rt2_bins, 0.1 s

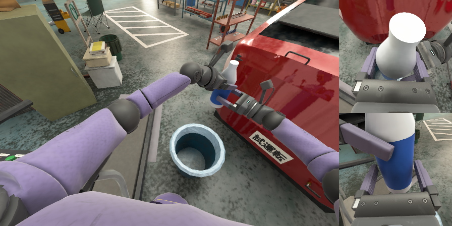R 484 -142 1185, 59 81 0, 81 -59 0, 68. L 497 -132 1235, 48 -77 -43, -85 -53 0, 62. Head 10 52. Camera 96 10 1525, 60 11 -79, 17 -98 0

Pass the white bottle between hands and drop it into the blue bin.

0 131 131 128 128 128 128 0 128 128 128 128 128 128 57 128 128
